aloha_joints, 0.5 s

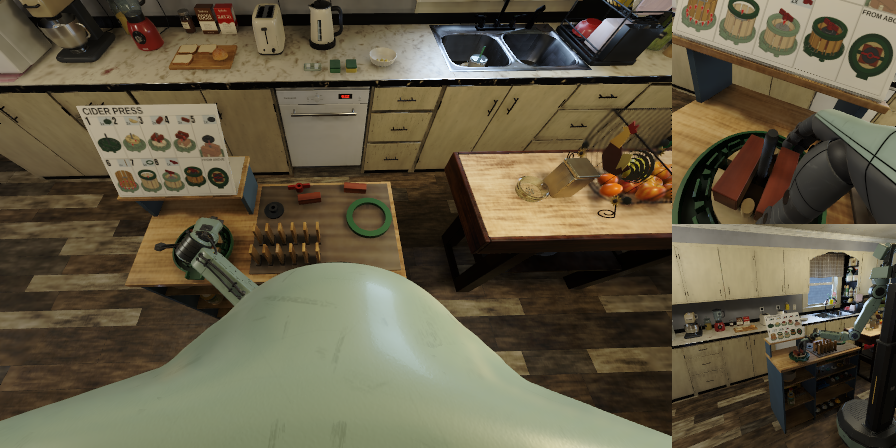R joints -54 16 81 -21 -61 65, 490 498 907, -1 35 -94, 100 1 0, 100, tips 19 -3 150, 27 116 150, 5 116 150, -16 111 145. Torso joints 780. Base. Camera 97 2 1743, 50 1 -87, 3 -100 0
[-0.943, 0.281, 1.405, -0.370, -1.058, 1.132, 0.87, 0.019, -0.003, 0.150, 0.027, 0.116, 0.150, 0.005, 0.116, 0.150, -0.016, 0.111, 0.145, 0.780, 0.000, 0.000, 0.000]

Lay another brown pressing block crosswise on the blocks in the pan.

[-0.894, 0.227, 1.625, -0.323, -1.216, 1.012, 0.98, 0.019, -0.010, 0.149, 0.027, 0.122, 0.150, 0.005, 0.123, 0.150, -0.016, 0.123, 0.145, 0.780, 0.000, 0.000, 0.000]
